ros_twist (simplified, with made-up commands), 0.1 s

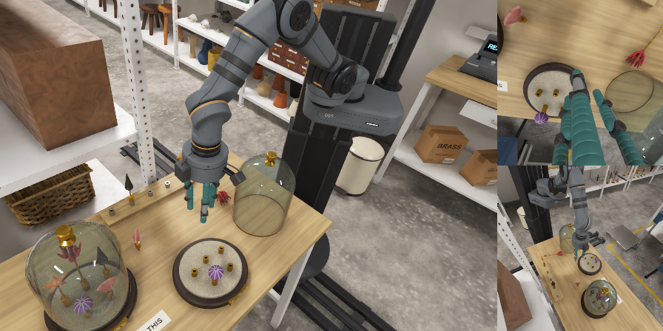R 507 -313 137, 0 -3 -100, -90 -43 1, 47. Base. Camera 1025 -158 759, -76 -8 -65, -20 97 12

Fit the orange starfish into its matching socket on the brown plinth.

twist: {linear: {x: -0.143, y: -0.082, z: 0.026}, angular: {x: -0.04, y: -0.07, z: -1.81}}
gripper: {position: 0.047}
cmd_vel: {linear: {x: 0.000, y: 0.000}, angular: {z: 0.00}}
